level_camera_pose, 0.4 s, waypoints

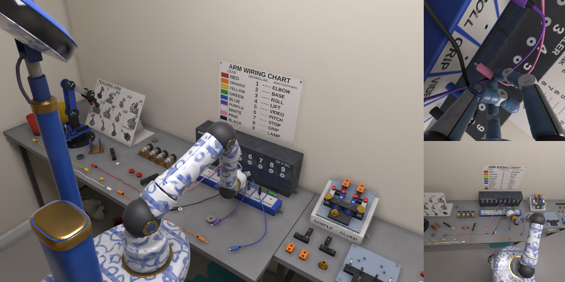R 142 945 1227, 28 38 88, 12 -92 36, 14, tips 0 29 102, 9 2 144, -8 1 143. Base. Camera 1841, 0 53 85, 100 -1 0
R535736557528538588512408536014t500500500i500500500m500500500 B500500500

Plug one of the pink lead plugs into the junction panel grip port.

R534737554528538588511408536000t500500499i487498493m512500494
